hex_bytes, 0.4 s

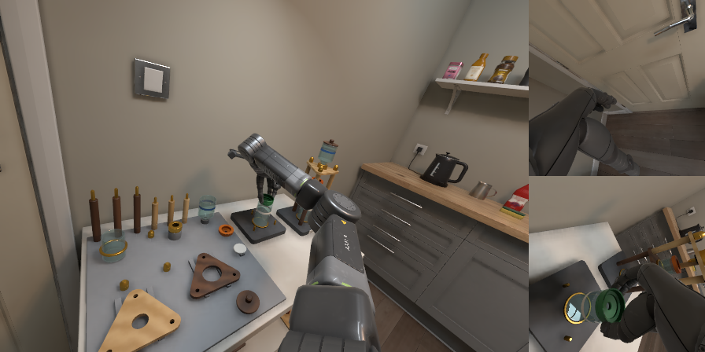R 95 354 669, 24 96 -16, 54 0 84, 51, tips 15 11 125, 24 78 125, 6 78 125, -10 43 56, -22 42 51. L -439 113 -1, 0 100 0, 92 0 -38, 96, tips 15 12 123, 21 -106 124, 4 -106 125, -13 -107 122, -28 -104 102. Base. Head -68 17. Camera 495, 9 38 92, 97 -23 0

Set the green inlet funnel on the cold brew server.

81480D8598008008009E2800800800800800800800800800800800800800800800800800800800800800000800800800800800800800800800800800800800800800800800800800800
